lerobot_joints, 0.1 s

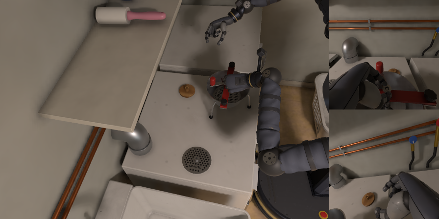R joints 33 92 -48 101 133 -21 15, 537 -411 1055, 28 74 -61, 94 -35 0, 27, tips 15 18 124, 15 75 125, 7 43 74, -10 40 66, -21 39 59. L joints 64 5 -80 109 16 -84 114, 478 -174 1030, 17 -58 -80, -98 -16 -9, 7, tips 16 -31 124, 15 -61 125, 7 -45 63, -10 -43 56, -22 -42 51. Torso joints 737. Base. Camera 591 599 1915, 15 -57 -81, -99 -7 -13
{"right_j1.pos": 33.1, "right_j2.pos": 92.2, "right_j3.pos": -47.8, "right_j4.pos": 100.6, "right_j5.pos": 132.6, "right_j6.pos": -21.0, "right_j7.pos": 15.2, "right_grip.pos": 28, "right_thumb_x.pos": 14.7, "right_thumb_y.pos": 17.7, "right_thumb_z.pos": 123.9, "right_index_x.pos": 14.9, "right_index_y.pos": 75.2, "right_index_z.pos": 125.3, "right_middle_x.pos": 6.5, "right_middle_y.pos": 43.4, "right_middle_z.pos": 74.1, "right_ring_x.pos": -9.6, "right_ring_y.pos": 39.9, "right_ring_z.pos": 65.6, "right_little_x.pos": -21.5, "right_little_y.pos": 39.3, "right_little_z.pos": 59.3, "left_j1.pos": 63.7, "left_j2.pos": 5.3, "left_j3.pos": -79.7, "left_j4.pos": 109.3, "left_j5.pos": 16.1, "left_j6.pos": -84.4, "left_j7.pos": 114.4, "left_grip.pos": 7, "left_thumb_x.pos": 16.1, "left_thumb_y.pos": -31.2, "left_thumb_z.pos": 124.0, "left_index_x.pos": 15.5, "left_index_y.pos": -60.8, "left_index_z.pos": 125.3, "left_middle_x.pos": 6.6, "left_middle_y.pos": -45.3, "left_middle_z.pos": 63.1, "left_ring_x.pos": -9.7, "left_ring_y.pos": -42.7, "left_ring_z.pos": 55.9, "left_little_x.pos": -21.8, "left_little_y.pos": -41.7, "left_little_z.pos": 50.6, "t1.pos": 736.7, "forward.pos": 0.0, "left.pos": 0.0, "turn_left.pos": 0.0}

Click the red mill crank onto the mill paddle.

{"right_j1.pos": 33.1, "right_j2.pos": 92.1, "right_j3.pos": -47.8, "right_j4.pos": 100.6, "right_j5.pos": 132.6, "right_j6.pos": -21.0, "right_j7.pos": 15.2, "right_grip.pos": 28, "right_thumb_x.pos": 14.6, "right_thumb_y.pos": 17.8, "right_thumb_z.pos": 123.9, "right_index_x.pos": 14.8, "right_index_y.pos": 75.5, "right_index_z.pos": 125.1, "right_middle_x.pos": 6.5, "right_middle_y.pos": 43.7, "right_middle_z.pos": 73.7, "right_ring_x.pos": -9.6, "right_ring_y.pos": 39.8, "right_ring_z.pos": 65.6, "right_little_x.pos": -21.1, "right_little_y.pos": 39.1, "right_little_z.pos": 58.9, "left_j1.pos": 63.5, "left_j2.pos": 5.3, "left_j3.pos": -80.0, "left_j4.pos": 109.2, "left_j5.pos": 15.7, "left_j6.pos": -84.1, "left_j7.pos": 114.5, "left_grip.pos": 0, "left_thumb_x.pos": 18.7, "left_thumb_y.pos": -58.4, "left_thumb_z.pos": 113.7, "left_index_x.pos": 20.8, "left_index_y.pos": -33.0, "left_index_z.pos": 112.5, "left_middle_x.pos": 6.6, "left_middle_y.pos": -44.8, "left_middle_z.pos": 63.5, "left_ring_x.pos": -9.9, "left_ring_y.pos": -42.9, "left_ring_z.pos": 56.4, "left_little_x.pos": -21.5, "left_little_y.pos": -41.7, "left_little_z.pos": 50.5, "t1.pos": 736.7, "forward.pos": 0.0, "left.pos": 0.0, "turn_left.pos": 0.0}
